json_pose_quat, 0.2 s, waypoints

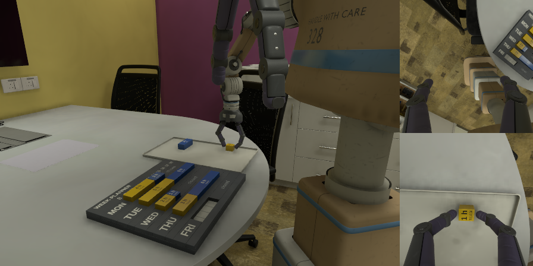R 120 -527 29, 0 0 -100, -79 62 0, 36, tips 0 -27 146, 0 26 146. L 358 197 369, 0 0 -100, 0 -100 0, 126, tips 0 75 146, 0 -74 147. Base. Camera 454 455 399, -20 -93 -30, -98 21 -1
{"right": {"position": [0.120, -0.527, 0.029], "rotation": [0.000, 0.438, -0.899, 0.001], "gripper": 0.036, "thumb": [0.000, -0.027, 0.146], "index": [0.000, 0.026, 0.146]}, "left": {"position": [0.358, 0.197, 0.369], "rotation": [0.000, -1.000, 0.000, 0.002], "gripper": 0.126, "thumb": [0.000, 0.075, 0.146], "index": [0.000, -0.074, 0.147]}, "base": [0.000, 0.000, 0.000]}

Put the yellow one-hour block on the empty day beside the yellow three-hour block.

{"right": {"gripper": 0.028, "thumb": [0.000, -0.022, 0.146], "index": [0.000, 0.021, 0.146]}, "left": {"rotation": [0.000, -1.000, 0.000, 0.001]}}
